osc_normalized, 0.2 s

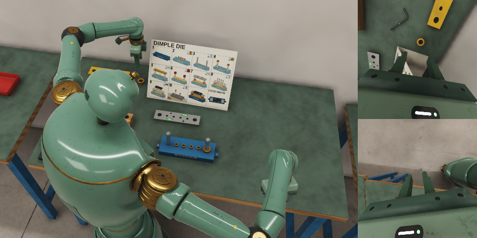R 373 -492 194, -20 -28 -94, -82 57 0, 27. L 508 451 169, -1 -1 -100, 75 66 -1, 52. Base. Camera -219 -616 1352, 42 44 -79, 73 -68 0

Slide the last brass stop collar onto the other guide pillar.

[-0.001, 0.002, 0.001, 0.000, 0.000, 0.000, 0.52, 0.020, 0.046, -0.288, -0.002, 0.002, 0.010, 0.05, 0.000, 0.000, 0.000]
